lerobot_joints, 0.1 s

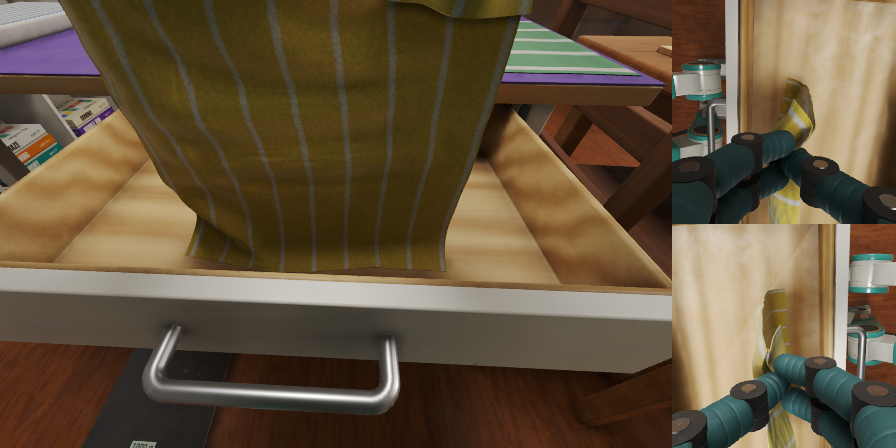R joints 128 53 -77 131 106 -84 -75, 330 -46 907, -1 0 -100, -100 0 1, 0, tips 0 -6 145, 12 2 146, -12 6 147. L joints 125 72 -73 139 -70 86 96, 327 132 921, -1 0 -100, 100 1 -1, 0, tips 0 7 145, 12 -2 146, -12 -4 147. Torso joints 368. Base. Head 3 46. Camera 174 4 891, 70 4 -72, 5 -100 0
{"right_j1.pos": 127.8, "right_j2.pos": 53.3, "right_j3.pos": -76.5, "right_j4.pos": 130.8, "right_j5.pos": 106.2, "right_j6.pos": -84.0, "right_j7.pos": -74.8, "right_grip.pos": 0, "right_thumb_x.pos": 0.0, "right_thumb_y.pos": -6.2, "right_thumb_z.pos": 145.2, "right_index_x.pos": 11.5, "right_index_y.pos": 2.2, "right_index_z.pos": 146.1, "right_middle_x.pos": -11.5, "right_middle_y.pos": 5.6, "right_middle_z.pos": 147.4, "left_j1.pos": 125.2, "left_j2.pos": 71.6, "left_j3.pos": -73.4, "left_j4.pos": 139.2, "left_j5.pos": -69.8, "left_j6.pos": 86.2, "left_j7.pos": 96.3, "left_grip.pos": 0, "left_thumb_x.pos": 0.0, "left_thumb_y.pos": 6.9, "left_thumb_z.pos": 145.2, "left_index_x.pos": 11.5, "left_index_y.pos": -2.0, "left_index_z.pos": 145.7, "left_middle_x.pos": -11.5, "left_middle_y.pos": -3.9, "left_middle_z.pos": 146.9, "t1.pos": 367.6, "forward.pos": 0.0, "left.pos": 0.0, "turn_left.pos": 0.0, "pan.pos": 2.9, "tilt.pos": 45.7}

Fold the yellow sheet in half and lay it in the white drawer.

{"right_j1.pos": 125.8, "right_j2.pos": 53.2, "right_j3.pos": -77.8, "right_j4.pos": 129.1, "right_j5.pos": 103.6, "right_j6.pos": -83.7, "right_j7.pos": -76.9, "right_grip.pos": 0, "right_thumb_x.pos": 0.0, "right_thumb_y.pos": 21.3, "right_thumb_z.pos": 128.7, "right_index_x.pos": 11.5, "right_index_y.pos": -17.3, "right_index_z.pos": 134.7, "right_middle_x.pos": -11.5, "right_middle_y.pos": -17.6, "right_middle_z.pos": 134.7, "left_j1.pos": 123.1, "left_j2.pos": 70.9, "left_j3.pos": -74.7, "left_j4.pos": 137.4, "left_j5.pos": -73.0, "left_j6.pos": 85.8, "left_j7.pos": 94.5, "left_grip.pos": 0, "left_thumb_x.pos": 0.0, "left_thumb_y.pos": -19.8, "left_thumb_z.pos": 128.8, "left_index_x.pos": 11.5, "left_index_y.pos": 17.3, "left_index_z.pos": 134.9, "left_middle_x.pos": -11.5, "left_middle_y.pos": 17.8, "left_middle_z.pos": 135.1, "t1.pos": 367.6, "forward.pos": 0.0, "left.pos": 0.1, "turn_left.pos": 0.0, "pan.pos": 2.9, "tilt.pos": 45.7}
